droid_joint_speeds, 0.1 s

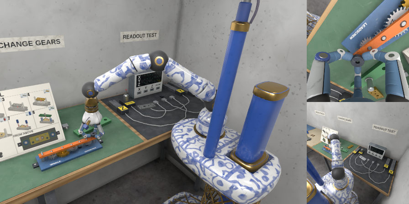R joints -45 54 21 69 -20 60 49, 382 487 51, 0 0 -100, 95 32 0, 24, tips 0 -21 131, 18 9 131, -16 9 131. Torso joints 583. Base. Camera -456 824 704, 68 -57 -45, -61 -79 7

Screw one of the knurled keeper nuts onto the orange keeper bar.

[-0.26, -0.03, -0.45, -0.06, 0.40, 0.00, 1.72, 0.94, 0.000, 0.000, 0.000, 0.000, 0.000, 0.000, 0.000, 0.000, 0.000, 0.000, 0.000, 0.000, 0.00]
